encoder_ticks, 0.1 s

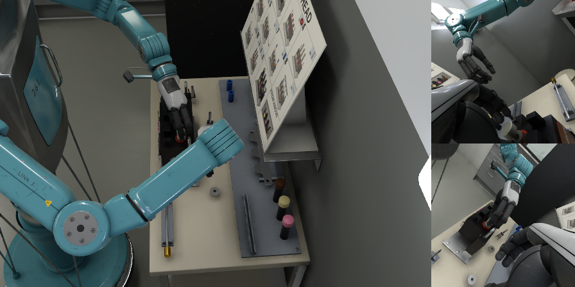R joints 63 39 -47 83 93 -86 -55, 505 -194 219, 0 0 -100, 1 100 0, 36, tips 15 21 124, 24 72 125, 7 72 125. L joints 51 31 -67 107 54 -38 -1, 447 -35 156, 16 -34 -92, -36 85 -38, 37, tips 15 -21 124, 24 -72 125, 7 -72 125. Torso joints 359. Base. Camera 447 -846 1075, 7 64 -77, 100 -9 2
2770,2493,1514,2995,3108,1069,1420,36,15,21,124,24,72,125,7,72,125,2628,2395,1289,3263,2663,1613,2033,37,15,-21,124,24,-72,125,7,-72,125,359,0,0,2048

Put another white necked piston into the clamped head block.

2770,2492,1514,2995,3108,1069,1421,36,15,21,124,24,72,125,7,72,124,2627,2416,1324,3282,2635,1593,2085,36,15,-21,124,24,-72,125,7,-72,125,359,0,0,2048
